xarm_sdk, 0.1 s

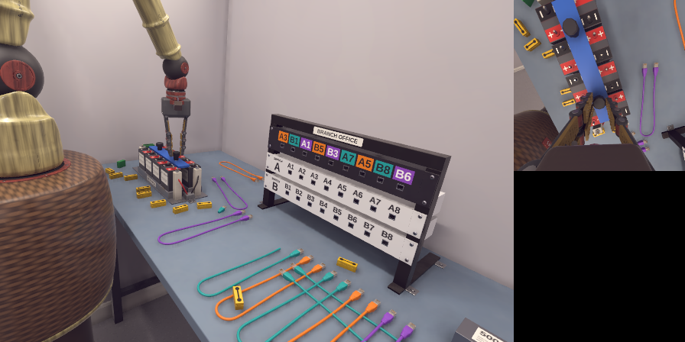R 490 103 149, 0 0 -100, 89 -45 0, 26. Base. Camera -89 -748 440, 73 60 -33, 65 -75 9
arm.set_servo_cartesian([490.1, 103.0, 149.3, -179.9, -0.1, 62.9])
arm.set_gripper_position(167)
base.move(0.0, 0.0, 0.0)

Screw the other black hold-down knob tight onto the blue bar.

arm.set_servo_cartesian([491.0, 103.1, 149.8, -179.9, 0.0, 34.4])
arm.set_gripper_position(84)
base.move(-0.1, 0.0, 0.0)
